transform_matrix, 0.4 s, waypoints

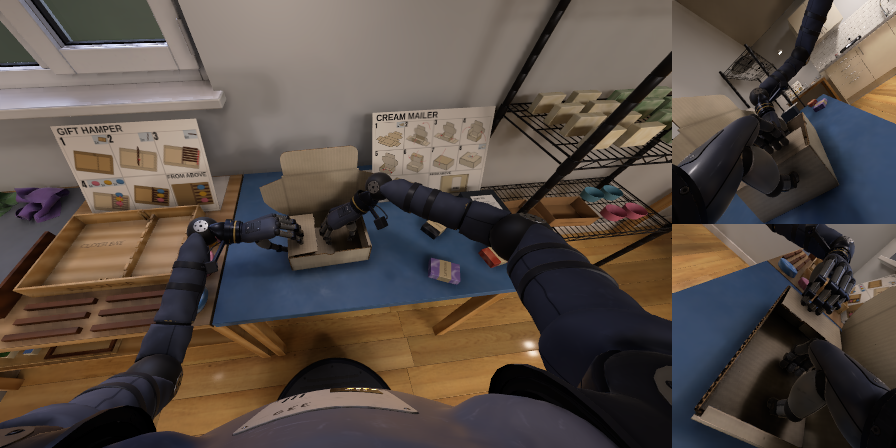R 522 -53 17, -1 0 -100, -6 100 0, 50, tips 15 14 125, 21 79 126, 4 79 125, -12 79 122, -28 81 110. L 476 87 75, 4 -63 -78, -6 77 -63, 43, tips 15 -18 124, 21 -75 125, 4 -76 125, -12 -76 122, -27 -78 109. Base. Head -5 52. Camera 119 -6 611, 62 -5 -79, -9 -100 0
right matrix: -0.998 -0.061 -0.013 0.522 -0.061 0.998 0.002 -0.053 0.013 0.003 -1.000 0.017; gripper: 0.050; thumb: 0.015 0.014 0.125; index: 0.021 0.079 0.126; middle: 0.004 0.079 0.125; ring: -0.012 0.079 0.122; little: -0.028 0.081 0.110
left matrix: -0.997 -0.057 0.044 0.476 -0.072 0.775 -0.628 0.087 0.001 -0.629 -0.777 0.075; gripper: 0.043; thumb: 0.015 -0.018 0.124; index: 0.021 -0.075 0.125; middle: 0.004 -0.076 0.125; ring: -0.012 -0.076 0.122; little: -0.027 -0.078 0.109
base: 0.000 0.000 0.000
head: -0.088 0.909

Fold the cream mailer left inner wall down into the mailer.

right matrix: -0.997 -0.067 -0.026 0.521 -0.067 0.998 0.001 -0.055 0.026 0.002 -1.000 -0.003; gripper: 0.035; thumb: 0.010 0.023 0.124; index: 0.022 0.079 0.126; middle: 0.003 0.084 0.127; little: -0.027 0.081 0.110
left matrix: -0.998 -0.066 0.017 0.479 -0.068 0.935 -0.347 0.082 0.007 -0.347 -0.938 0.047; gripper: 0.023; thumb: 0.016 -0.026 0.124; index: 0.021 -0.071 0.125; middle: 0.004 -0.074 0.125; ring: -0.012 -0.070 0.122; little: -0.027 -0.072 0.109
